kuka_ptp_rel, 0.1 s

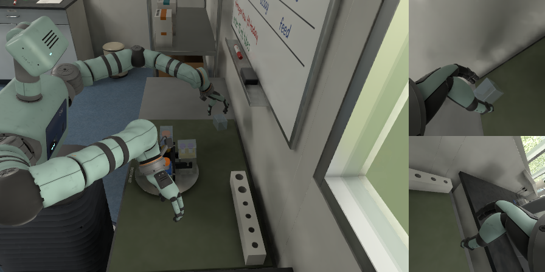R joints 126 82 -104 119 -140 113 -103, 514 -307 200, 0 0 -100, 58 -81 0, 60, tips 12 3 105, 17 75 105, 3 75 105. L joints 96 62 -83 74 87 -69 77, 706 297 106, -1 0 -100, -97 -26 1, 63, tips 13 -2 105, 18 -77 105, 3 -77 105. Torso joints 156. Base. Camera 548 -781 801, 8 79 -61, 100 -7 4

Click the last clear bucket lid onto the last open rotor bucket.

R: GRIP(59.5)
L: PTP_REL {A1 -0.58, A2 -0.76, A3 0.10, A4 -1.91, A5 -0.12, A6 0.91, A7 -1.28}
L: GRIP(62.7)
